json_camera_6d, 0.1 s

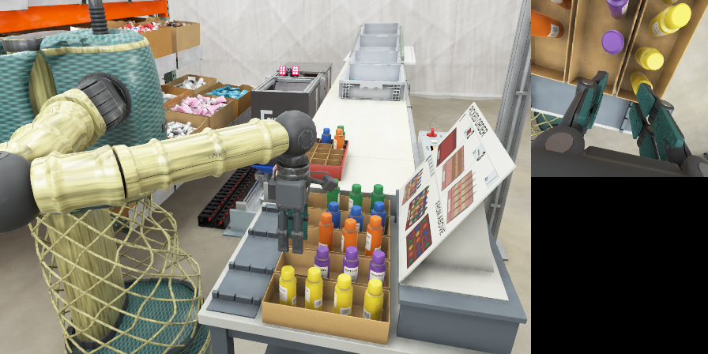R 59 128 881, 3 91 42, -26 41 -87, 42. Base. Camera 631, -2 -91 -41
{"arm": {"position": [0.059, 0.128, 0.881], "rotation": [0.964, 0.088, -0.250, -0.264, 0.409, -0.873], "gripper": 0.042}, "base": [0.000, 0.000, 0.000]}

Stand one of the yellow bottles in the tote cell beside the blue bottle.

{"arm": {"position": [0.051, 0.143, 0.858], "rotation": [0.964, 0.087, -0.250, -0.263, 0.402, -0.877], "gripper": 0.042}, "base": [0.000, 0.000, 0.000]}
